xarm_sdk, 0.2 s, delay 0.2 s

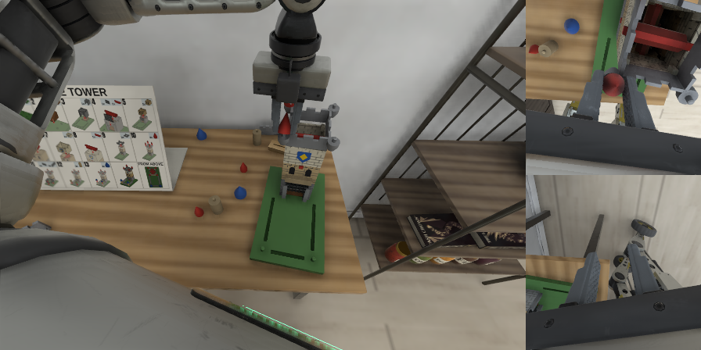R 299 -330 240, 0 0 -100, -81 -59 0, 33. L 415 91 280, 0 0 -100, 15 -99 0, 23. Base. Head 20 53. Camera 109 25 527, 57 21 -79, 34 -94 0
right.set_servo_cartesian([299.2, -329.9, 240.4, 179.9, 0.0, -54.2])
right.set_gripper_position(255)
left.set_servo_cartesian([414.7, 91.0, 279.7, -179.8, -0.1, 8.9])
left.set_gripper_position(179)
base.move(0.0, 0.0, 0.0)
head.move(20.0, 52.6)

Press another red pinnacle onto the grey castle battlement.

right.set_servo_cartesian([299.8, -329.9, 240.2, 179.9, 0.0, -54.2])
left.set_servo_cartesian([414.9, 91.2, 284.7, -179.8, 0.1, 8.9])
left.set_gripper_position(0)
head.move(19.9, 52.6)
